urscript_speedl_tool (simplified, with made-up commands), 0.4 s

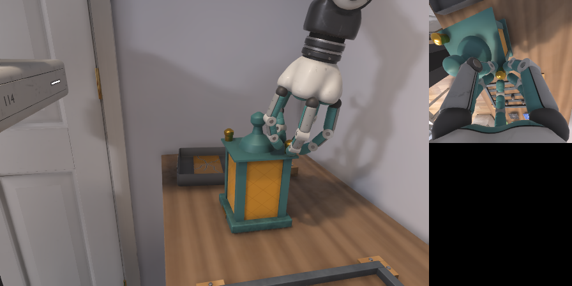R 140 165 464, -17 98 11, 47 18 -86, 28, tips 0 -22 147, 20 -7 147, 13 18 147, -13 18 146, -20 -7 147. Base. Camera 342, 0 34 94, 100 -1 0

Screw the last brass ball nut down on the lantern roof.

speedl(in_tool([0.001, 0.001, 0.002, 0.00, 0.01, -1.98]), a=5)
rq_move(210)
set_thumb([0.000, 0.000, 0.000])
set_index([0.000, 0.000, 0.000])
set_middle([0.000, 0.000, 0.000])
set_ring([0.000, 0.000, 0.000])
set_little([0.000, 0.000, 0.000])
set_base([0.000, 0.000, 0.000])
